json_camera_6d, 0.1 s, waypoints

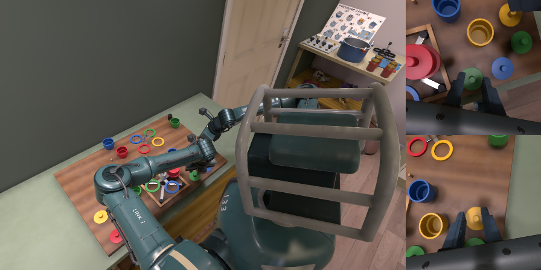R -21 25 1064, -55 43 72, 41 -61 68, 26. L -29 136 953, -18 41 89, 96 -12 25, 28. Base. Camera 849, 9 -70 -71
{"right": {"position": [-0.021, 0.025, 1.064], "rotation": [-0.732, -0.662, -0.159, 0.406, -0.612, 0.679], "gripper": 0.026}, "left": {"position": [-0.029, 0.136, 0.953], "rotation": [-0.214, -0.902, 0.375, 0.959, -0.122, 0.254], "gripper": 0.028}, "base": [0.000, 0.000, 0.000]}

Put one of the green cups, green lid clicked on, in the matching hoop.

{"right": {"position": [-0.021, 0.025, 1.064], "rotation": [-0.732, -0.662, -0.159, 0.406, -0.612, 0.679], "gripper": 0.026}, "left": {"position": [-0.031, 0.154, 0.972], "rotation": [-0.214, -0.902, 0.375, 0.960, -0.123, 0.251], "gripper": 0.028}, "base": [0.000, 0.000, 0.000]}
